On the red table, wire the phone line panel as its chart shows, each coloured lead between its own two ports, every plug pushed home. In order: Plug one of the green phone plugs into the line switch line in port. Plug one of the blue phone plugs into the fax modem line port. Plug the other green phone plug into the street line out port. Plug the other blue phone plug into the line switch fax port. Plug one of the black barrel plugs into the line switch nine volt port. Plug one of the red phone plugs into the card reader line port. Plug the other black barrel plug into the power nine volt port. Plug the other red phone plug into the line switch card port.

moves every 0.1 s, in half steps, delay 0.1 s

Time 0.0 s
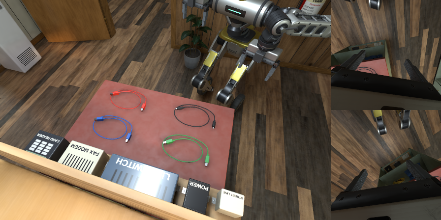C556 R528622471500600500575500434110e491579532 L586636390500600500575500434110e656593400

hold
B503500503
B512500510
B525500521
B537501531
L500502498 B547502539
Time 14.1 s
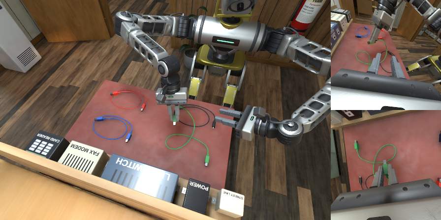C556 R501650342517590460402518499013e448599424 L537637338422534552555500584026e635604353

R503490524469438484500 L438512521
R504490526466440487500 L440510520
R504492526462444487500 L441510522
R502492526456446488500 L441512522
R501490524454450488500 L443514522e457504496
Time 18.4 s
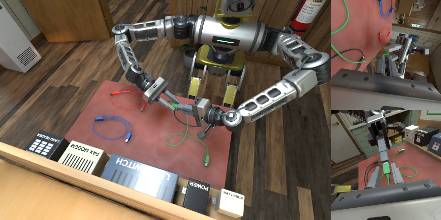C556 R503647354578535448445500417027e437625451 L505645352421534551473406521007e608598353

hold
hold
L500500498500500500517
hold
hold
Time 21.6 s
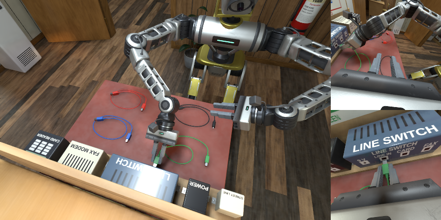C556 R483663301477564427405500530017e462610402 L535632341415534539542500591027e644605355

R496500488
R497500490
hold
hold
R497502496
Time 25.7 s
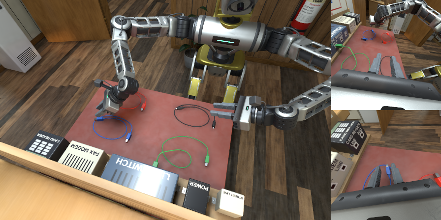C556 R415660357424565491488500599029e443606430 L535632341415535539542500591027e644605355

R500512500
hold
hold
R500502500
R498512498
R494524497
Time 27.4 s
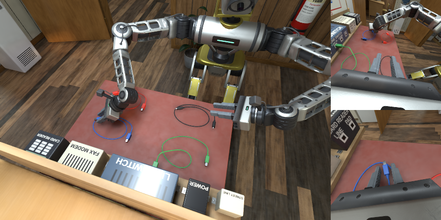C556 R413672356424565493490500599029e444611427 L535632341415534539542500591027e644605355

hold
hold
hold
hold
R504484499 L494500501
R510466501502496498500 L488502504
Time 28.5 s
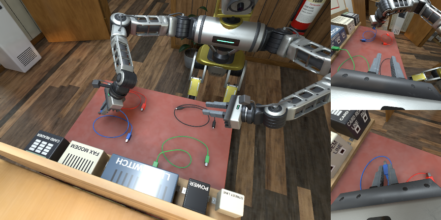C556 R425657357444582486459488590013e442603435 L526634343415534540542500591027e637604353

R557482504521438463500 L460508514
R557486504515434464500 L459508512
R557490504511432464500 L460508514
R555492502503432467500 L460508514
R555492502498430468500 L460508514
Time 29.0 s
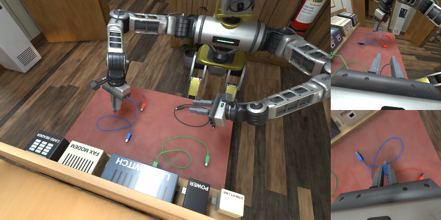C556 R440653358484596476415498552013e440604442 L516636347415534540542500591027e630605351

R555490504490430469500 L459508512e465496497
R557490504484430470500 L460508514
R555490504478432473500 L460508514
R555490504472434474500e495518519 L461508511
R553490505466436474500e495520523 L461508513
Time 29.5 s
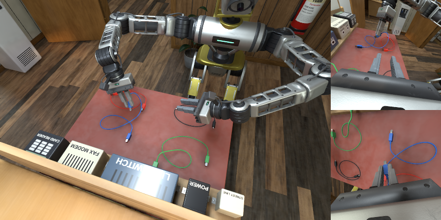C556 R455650359529590467404526487013e438610448 L505638351415534539542500591027e620606350

R553490505460438475500e496520515 L460510514
R551490505456442474500 L460510514
R551488505450446475500 L461508513
R551486505444452478500 L462510515
R549488505442458478500 L462510515
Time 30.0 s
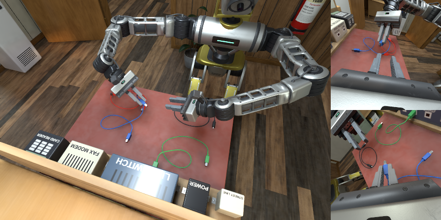C556 R471647360571559461439523425013e437617454 L492641355415535539542500591027e608608350

R539490507449466481500 L467510513
R531492506460476485500 L475508510
R521494503472484490500 L485506506
R512496500481492495500 L490504503
R506500501492496497500
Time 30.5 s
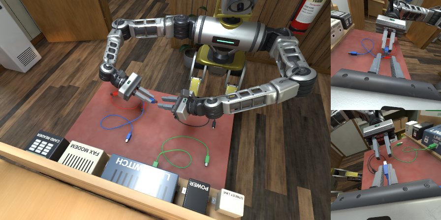C556 R479645361585535460457501410013e437622455 L486643358415535539542500591027e602610351

R502500502
hold
hold
hold
L487504506
L475508512
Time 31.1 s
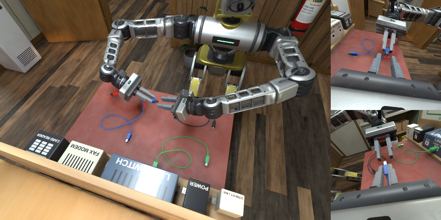C556 R479645361585535461458500409013e437622455 L485643358415534539542500591027e601610351

L477508511
L486504504500500500473
L492502503
hold
hold
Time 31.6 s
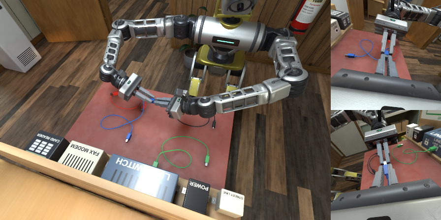C556 R479645361585535460458500409013e437622455 L482645360415535540542499591007e598611352

R504500499500500500517
hold
hold
hold
L500500500506498497500
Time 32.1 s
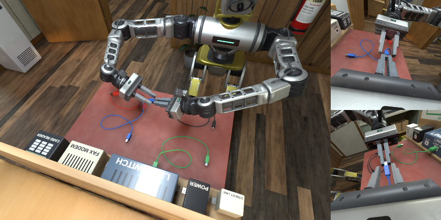C556 R479645361585535460458500409030e437622455 L481645360415534540542500591007e598611352

R500502500 L500500500534486485500
R500504500 L500498500567472470500e495476505
R500504500 L500498500582466462500
R500504500 L500500500584466462500
R500504500 L500502500584468462500e489474510
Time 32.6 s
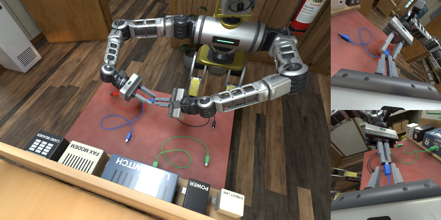C556 R479646361585535460458500409030e437622455 L481645360415534539512440579007e596606353

R500504500 L502500500584468462500
R500504500 L500498500584466462500
R502504500 L500500500578468465500
L500502500553478474500
R500502500500498500470 L500500500526490486500
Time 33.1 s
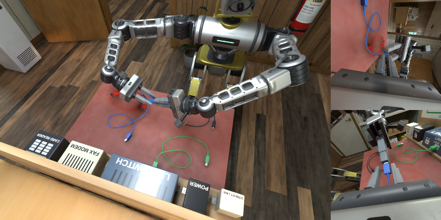C556 R479647361585535460458500409030e437622455 L482645360415534539471406519007e594600356

hold
L500500500502500500500
R502500502500500500500
L499500496500498500517
hold
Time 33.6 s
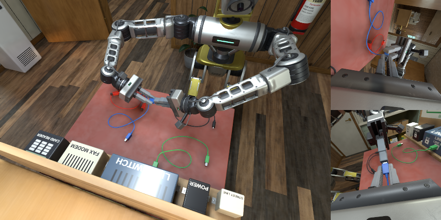C556 R479647361585535460458500409017e437622455 L481644360415534539469406514015e593600356

hold
hold
R498500502 L504500499
R488504504502502500500 L515498494498500500500e510488501
R472508504505504503500 L530494484495498497500
R447514493516516510500 L551496463483492482503
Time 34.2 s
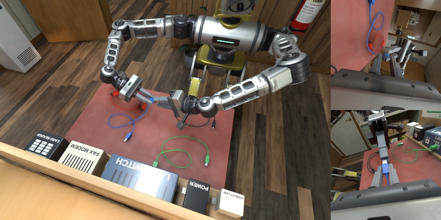C556 R478647361585535460458501409017e437622455 L483644359415535539469406514024e594599356

R426516478527530518500 L570502440470484470500
R417516467531542522500 L579510426458478459500
R416516461532548524500 L580516420453474454500e500404561
R426512464525546519500 L567514428456474460500
R441508466516540514500 L554514440463478469500
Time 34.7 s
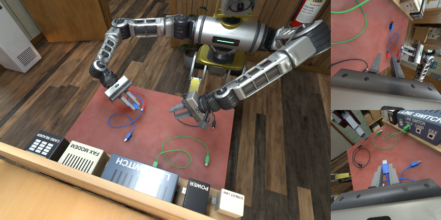C556 R457651354561560448429512431017e437619454 L503646340428569505437430534027e599573369

R447508469514538512500 L549514447466480472503e480464543
R452506472512534510500 L544512451468482474500e491480525
R458504476507530509500 L539510458473484478500e494488515
R462506477503530508500 L533510463473484482500e493492511
R460506477503530508500e501486494 L533510465473484482500e493494507
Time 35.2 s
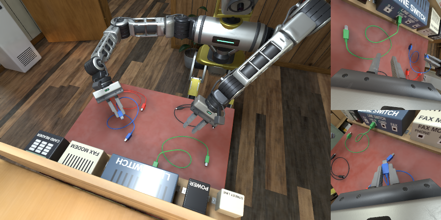C556 R444653347538570440411511456017e437617452 L515649328446580474418457538030e597568375

R460504477503530508500 L535510463473484482500e493498505
R460504477501530506500 L537512460473484482500e490502501
R460506475499530506500 L535514461471484484500e488508498
R460504473499532506500 L535514461469484484500e487510496
R456506472497536506500 L537516460469484484500e485516492
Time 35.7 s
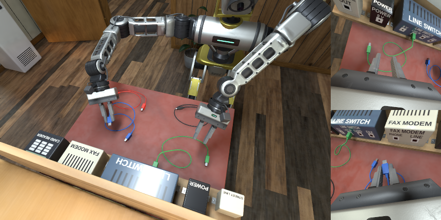C556 R432655340512573433401505487017e438614448 L525653317467576444407483532030e594569375

R438514458491546507500 L535526461469484484500e481526482
R424520446485554508500 L531540465472486486500e482538472
R438526448485544506500 L517536477483492492500e490534473
R460528457488526504500 L505524493e499522480
R476526473494512501500 L502510500
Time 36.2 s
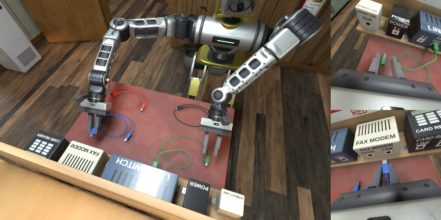C556 R416660328480566427404500527017e440613437 L533661308482565426403500523030e591576369

R490520485498506500500
R497508492 L500500500
R500502498
hold
hold
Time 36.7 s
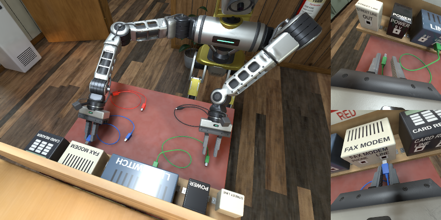C556 R414663325477564427405500531017e441614435 L533662308482565426403500523030e591576369

R497500496500498500500
R497500490
R496500486
R496500486
R496500488
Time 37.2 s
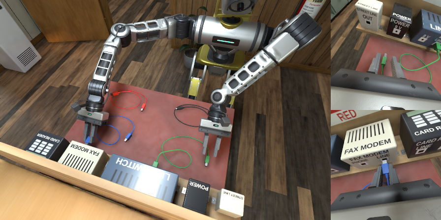C556 R413663322477564427405500530017e441615432 L533662308482565426403500523030e591576369

R497500490
R497498492
hold
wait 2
R497498492
R496500488
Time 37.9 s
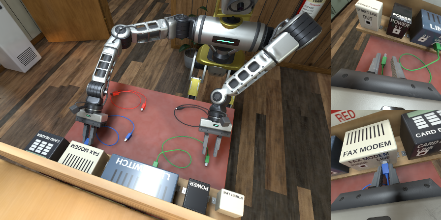C556 R413663321477565427405500530017e442615430 L533661308482565426403500523030e591576369

R496500484
R496500484
hold
R496500488
R497500494
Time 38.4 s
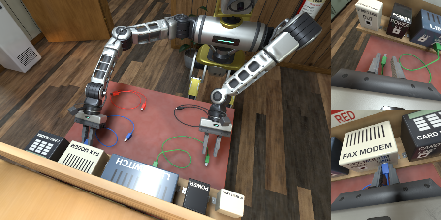C556 R412663319477565427405500530017e443616428 L533661308482565426403500523030e591576369

R500500500
R503500504
hold
R503500504
hold
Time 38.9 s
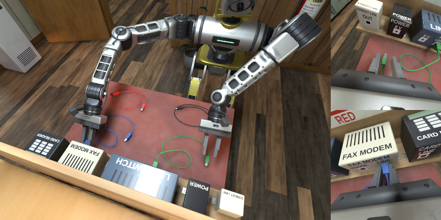C556 R412663319477564427405500530017e443616428 L533662308482565426403500523030e591576369

hold
R500500500500500500500
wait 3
R500500502500500500512
hold
R500498502 L500502500
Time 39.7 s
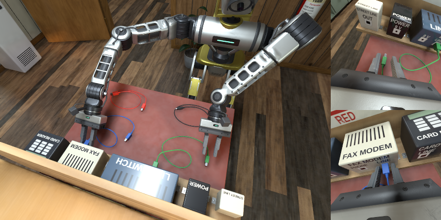C556 R412663319477564427405500530029e443616429 L533662308482565426403500523030e591576369

R501492506 L500512498500502500500e506514487
R502482512 L497524496e513528474
R504466518 L497532494500504500500e516536468
R507450519502498500500 L497534494500506500500e516538468
R508440525 L497530494e514534474
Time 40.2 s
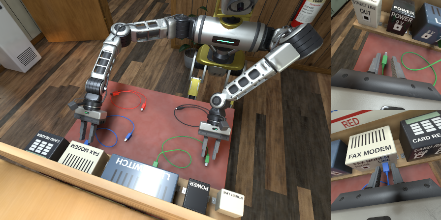C556 R413656323477565427405500530029e441613433 L532668307480565427404500526030e594584363

R510436527500500500500 L499522494500502500500e511528480
R508446527 L500514498e510520486
R507458521 L500508498498502500470e509514491
R504472516 Le507510493
R504484512 L500500500500500500500
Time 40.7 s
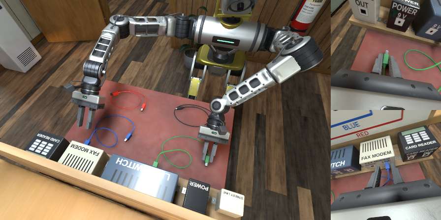C556 R415643329477564427405500530029e440608441 L532672306479564426404500528013e597589359

R503494506
hold
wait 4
R498500498
hold
hold
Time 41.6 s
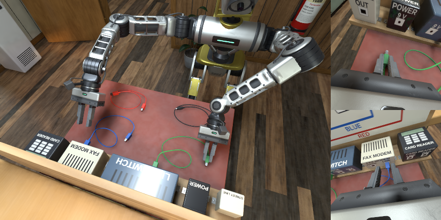C556 R415642330477565427405500530029e439608441 L532672306479564426404500528013e597589359

hold
R518502501504492499500 L501486504e514498498
R541502502510484499500 L503468510502502500500e531494494
R569502504518472499500 L511444521504510499500e563486491
R596502505524460499500 L517426532508522499500e596486491
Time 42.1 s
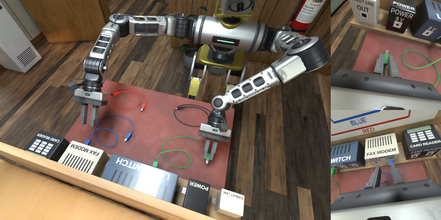C556 R424642331486570430402499518029e440607441 L533665309477565428405500531013e604587358

R618504508524450497500 L524430543512544500500e630496494
R628504508522444495500 L531446550514562502500e641494509
R626504509517442492500 L533460550511568507500e630502520
R620504509515444490500 L529474548507566509500e618524518
R606502509509450491500 L526482543502560512500
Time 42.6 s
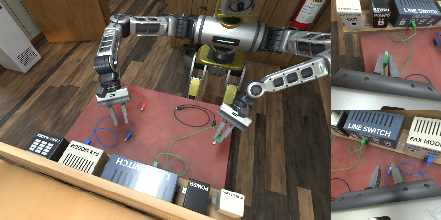C556 R457643333523581447406505467029e442606434 L541651322443570456434493574013e639588360

R592500507505458489500 L523486535496550517500
R584502506502462488500 L521488531494544517500e573552514
R588500506500460488497 L521492531493544519500e574586510
R592498507496458486500 L525490533489546524500e573612514
R598498506494458483500 L527488533486546526500e564618521
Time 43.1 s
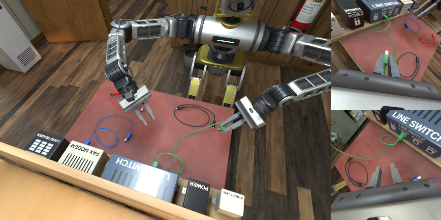C556 R483643334550578462427514433026e444608426 L547647331418556484474490596013e660607364

R610498509491454479500 L527490531484542529500e548602526
R622498509486450476500 L524492527484534529500
R629496510482450470500 L517492520487524522500
R629496510479452469500e526540454 L510494515492516515500
R628496508475456467500e532540451 L505498507
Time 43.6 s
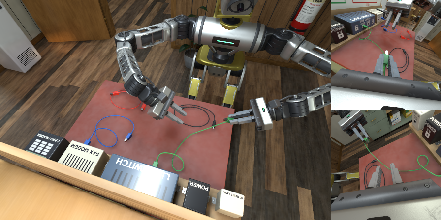C556 R516642337580558483469515406026e450617415 L553645337406535503503499600013e669625370

R626498509473462465500 L502500502498504502500
R608500507478470471500
R585502504483480478500 L498500500500500500500
R557504502490490487500
R533506501497496494500
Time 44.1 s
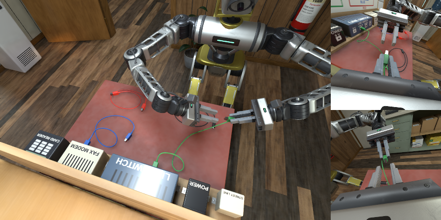C556 R543643338593535496495500400026e459629405 L553645338406534504504500600013e669625370

R516504500
hold
hold
hold
hold
R514504500
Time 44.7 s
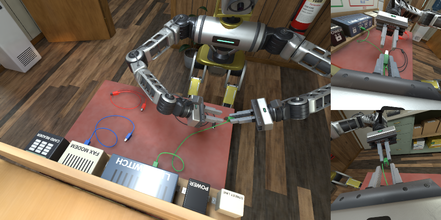C556 R545643338594535496496500400026e460629404 L553645338406534504504500600013e669625370

R526508500
R524510501
R516506500500500500474
R508502501
hold
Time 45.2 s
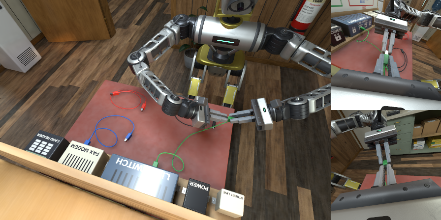C556 R550645338594535496495500400007e462630402 L554645338406534504505500600013e669625370

hold
L500500498500498500517
hold
hold
hold
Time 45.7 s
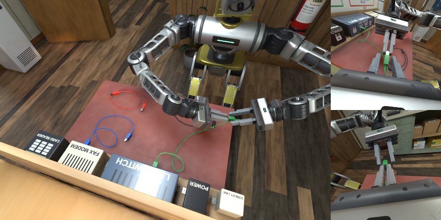C556 R550645338594535496496500400007e462630402 L553645338406534504504500600030e669625370

R500500500506502499500
R500500500538514497500 L500502500
R500500500572528498500 L498504500
R498500500589532498500e496468501 L498504500
R498498498592534497500 L500504500e502508502
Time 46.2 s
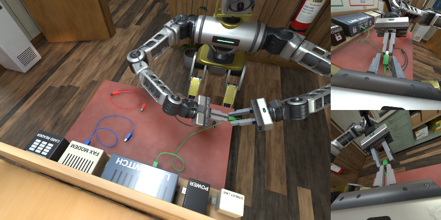C556 R550645338594534496480545413007e461626402 L553646338406534504504500600030e669625370

R500500498592534497500 L500506500e500508500
R500500500592534497500 Le500504500
R500498500591534497500 L498500500
R500500500587532498500 L498504500
R500500500560522498500e502474500
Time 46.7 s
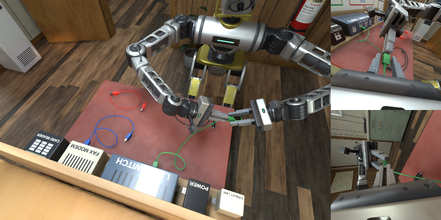C556 R550645338594535496465591479007e461620402 L553646338406534504504500600030e668626370

R500500500528510498500 L500502500500500500470
R500500502510504499500
hold
hold
R500500500500500500517
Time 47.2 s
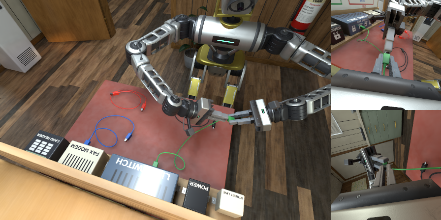C556 R550645338594534496466594501007e461617402 L553647338406534504504500600017e668626369

hold
hold
hold
R498500500 L502502500
R486496500500500502500 L514506496502498498500
R466492501499502506500 L522510487503494494500
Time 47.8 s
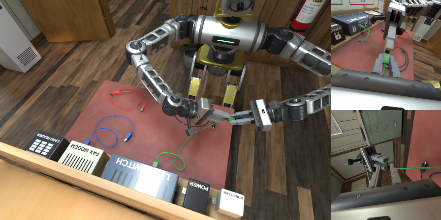C556 R550645338594534496466594502024e461616402 L553647338406535503504500600017e669626370

R435494499499508518503 L520516467509480481500
R409500499497512533500 L511518446516466469500
R390508495494518545500 L499516434518456467500
R382512494493524551500 L494516426518450467500e457434466
R378514495491526554500 L491514422514444470500e444428463
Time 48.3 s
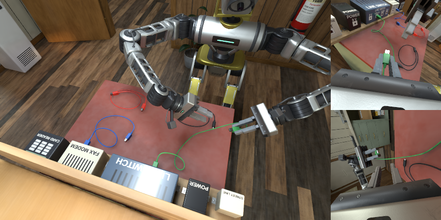C556 R527645338579559484441581504027e453603414 L556652325418555484475490596017e664615365

R376516493488528556500 L489512421509440475500
R372518492484532559500 L486512417503436479500
R366516493482536559500e493452551 L484512413500432484500
R362516493478536560500e491470548 L481514410495430491500
R359518491474538560500e497470539 L480518404487430496500
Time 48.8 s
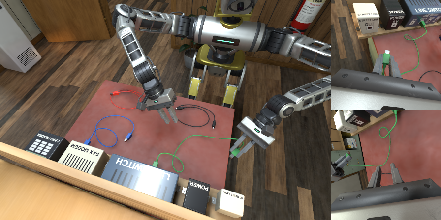C556 R491649336529585456411541519027e450589428 L553655302452571448424495565017e642603355

R370520492473536554500 L480522418486444498500
R386520494472530548500 L484526442490464501500
R398522496474526544500e497502506 L488528457492478503500
R417528496477522536500e480538501 L492526471496488501500
R437538497481518525500e471560498 L494522485
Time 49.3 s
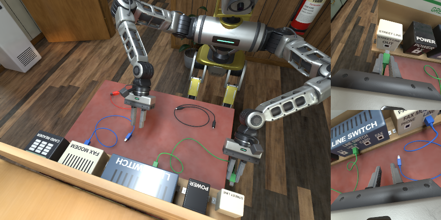C556 R458655335475572436409505541027e449589433 L548661284476564427405500531017e625608350

R465534499488510514500e477552497 L497512492
R488524500495502507500e487534496
R498514500
hold
hold
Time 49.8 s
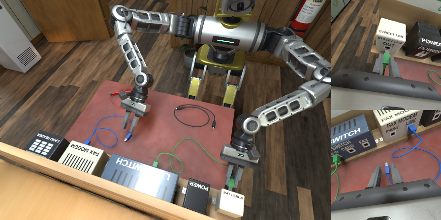C556 R452662335465565432411500546027e445596433 L548663282477565427405500530017e624609350

hold
L497500496
L497500490
L496500488
L496498488
L496498488
